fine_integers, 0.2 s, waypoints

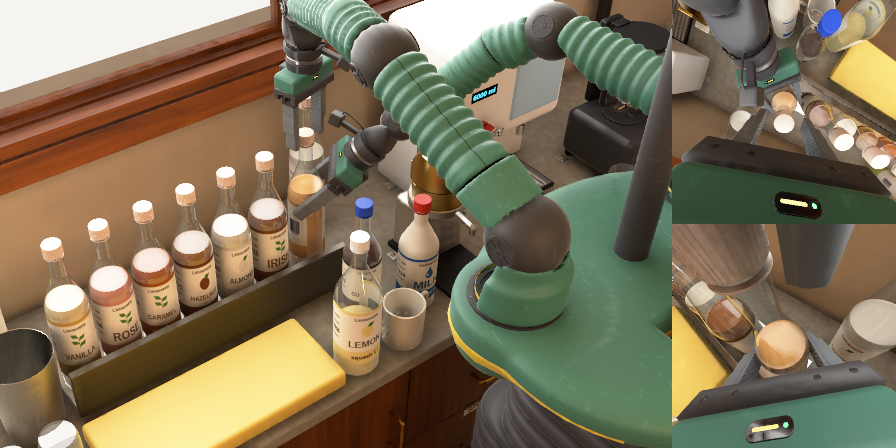R 653 147 171, 42 55 -72, 79 -62 -1, 72. L 649 141 324, 0 0 -100, -28 96 0, 60. Base. Camera -504 919 1293, 61 -45 -65, -59 -81 1
65349,14652,17090,-23774,-11514,-9531,7157,64928,14079,32380,4497,-31081,-19,6012,0,0,0

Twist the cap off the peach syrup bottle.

65418,14723,17107,-23785,-11508,-9547,5200,64953,14101,32310,4502,-31083,-26,6012,-3,-17,1
